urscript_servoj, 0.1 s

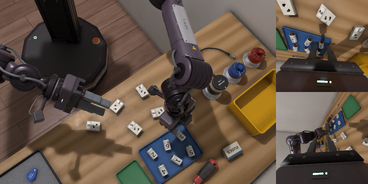R joints 77 1 -82 69 -22 2 -35, 570 305 210, 25 91 -32, 21 -37 -90, 36. L joints 59 57 -41 60 -82 -37 123, 586 546 65, 24 24 -94, -71 70 0, 34. Torso joints 666. Camera 762 350 883, -34 7 -94, -1 100 8
servoj([1.3353, 0.0165, -1.4358, 1.2023, -0.3803, 0.0362, -0.6031]) # right
rq_move(172) # right
servoj([1.0271, 0.9995, -0.7226, 1.0425, -1.4226, -0.6530, 2.1505]) # left
rq_move(177) # left
set_torso([0.666])

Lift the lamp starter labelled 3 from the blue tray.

servoj([1.3353, 0.0165, -1.4359, 1.2014, -0.3799, 0.0368, -0.6035]) # right
servoj([1.0292, 0.9919, -0.7270, 1.0239, -1.4086, -0.6537, 2.1341]) # left
